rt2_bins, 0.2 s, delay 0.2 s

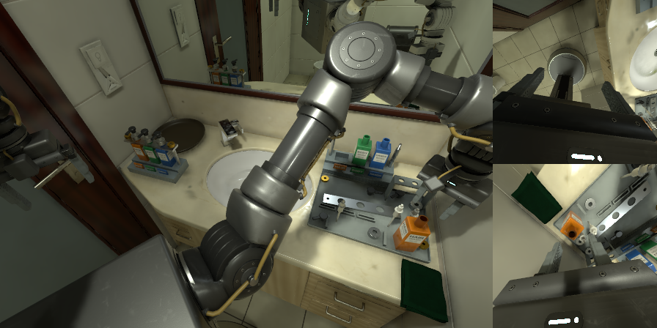R -51 -718 192, 2 -2 -100, 100 8 2, 51. L 385 -22 343, 0 0 -100, 0 -100 0, 110. Base. Camera -101 -212 690, 62 -33 -71, -54 -84 -9

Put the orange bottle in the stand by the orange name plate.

0 128 128 126 128 128 128 136 128 128 128 128 128 128 0 128 128 128
